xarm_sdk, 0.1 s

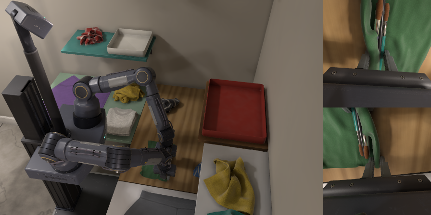R 532 -57 769, 4 13 -99, 100 -5 3, 14. L 514 58 765, 0 0 -100, -100 6 0, 31. Base. Camera 681 -927 2154, -13 70 -70, 99 16 -2
right.set_servo_cartesian([532.0, -56.9, 769.3, 178.1, -7.8, 87.2])
right.set_gripper_position(106)
left.set_servo_cartesian([514.4, 58.2, 765.0, 179.7, 0.0, -93.6])
left.set_gripper_position(242)
base.move(0.0, 0.0, 0.0)

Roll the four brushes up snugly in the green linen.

right.set_servo_cartesian([532.0, -56.6, 769.6, 178.1, -7.8, 87.2])
right.set_gripper_position(75)
base.move(0.3, 0.0, 0.0)
